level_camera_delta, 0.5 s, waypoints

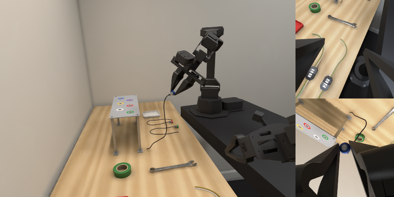R 88 190 696, -59 81 5, 61 49 -62, 16. L 197 253 385, -37 64 68, 92 13 37, 66. Camera 443, -2 29 96, 100 5 0

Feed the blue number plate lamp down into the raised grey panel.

R493437515521465502495 L500500500
